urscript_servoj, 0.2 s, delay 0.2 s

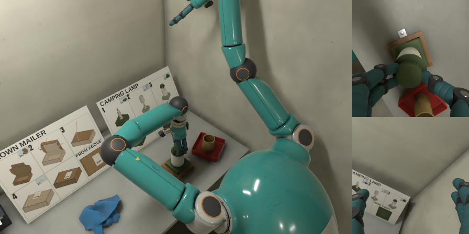R joints 158 16 43 37 -32 -106 55, 636 -133 1420, 78 15 -60, 41 -85 33, 126, tips 0 -75 146, 12 74 147, -12 74 147. L joints 135 57 -84 114 -68 85 66, 419 56 944, 0 0 -100, 95 -32 0, 30, tips 0 24 145, 12 -24 146, -12 -23 145. Torso joints 367. Camera -176 568 1864, 56 -47 -69, -64 -77 0
servoj([2.7506, 0.2823, 0.7512, 0.6424, -0.5596, -1.8453, 0.9576]) # right
rq_move(0) # right
set_thumb([0.000, -0.075, 0.146]) # right
set_index([0.012, 0.074, 0.147]) # right
set_middle([-0.012, 0.074, 0.147]) # right
servoj([2.3547, 0.9866, -1.4648, 1.9883, -1.1937, 1.4791, 1.1597]) # left
rq_move(194) # left
set_thumb([0.000, 0.024, 0.145]) # left
set_index([0.012, -0.024, 0.146]) # left
set_middle([-0.012, -0.023, 0.145]) # left
set_torso([0.367])

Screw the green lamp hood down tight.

servoj([2.7523, 0.2837, 0.7512, 0.6416, -0.5595, -1.8453, 0.9576]) # right
servoj([2.2751, 0.9760, -1.3599, 1.9940, -1.2356, 1.5440, 0.2675]) # left
rq_move(224) # left
set_thumb([0.000, -0.002, 0.134]) # left
set_index([0.012, -0.001, 0.138]) # left
set_middle([-0.012, -0.003, 0.138]) # left
